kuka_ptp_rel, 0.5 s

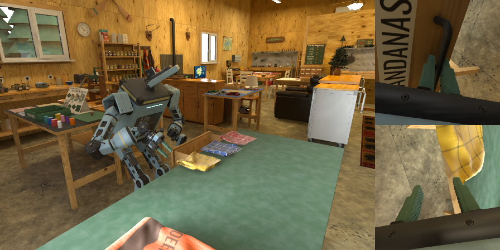R joints 55 52 -30 136 29 -74 -39, 521 -239 837, 75 18 -63, 64 -1 76, 50. L joints 17 42 -52 135 -48 -66 -15, 358 187 678, 88 0 -47, -47 -1 -88, 10. Torso joints 321. Base. Camera 1363 -1123 1374, -59 75 -29, 79 61 -2

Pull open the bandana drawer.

L: PTP_REL {A1 -2.01, A2 0.40, A3 -0.59, A4 0.70, A5 -2.42, A6 -0.20, A7 0.91}
L: GRIP(0.0)
